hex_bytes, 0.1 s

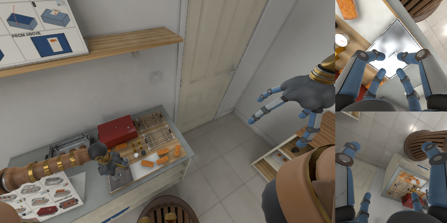R 436 378 300, 0 100 0, -99 0 -12, 195, tips 0 -110 179, 109 0 179, 0 109 179, -109 0 179. L -324 831 239, 0 100 0, 45 0 -89, 50, tips 0 35 179, 34 0 179, 0 -35 179, -34 0 179. Base. Camera 907, 0 75 66, 100 0 0

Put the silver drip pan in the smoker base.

8008008008008008000008008008008008008008008008008008008007F9818858800800800C4C8008008007F38007F38008007F380D8007F3800800800
